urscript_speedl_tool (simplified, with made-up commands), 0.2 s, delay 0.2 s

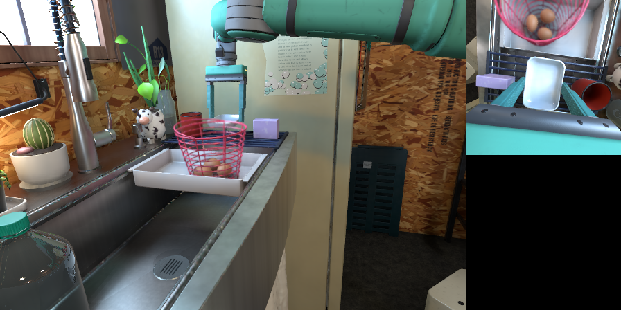R -33 192 962, -6 98 -17, -94 0 35, 95. Camera 1222, -2 32 95, 100 6 0

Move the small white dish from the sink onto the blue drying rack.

speedl(in_tool([-0.002, 0.003, 0.026, 0.00, 0.00, 0.00]), a=5)
rq_move(97)
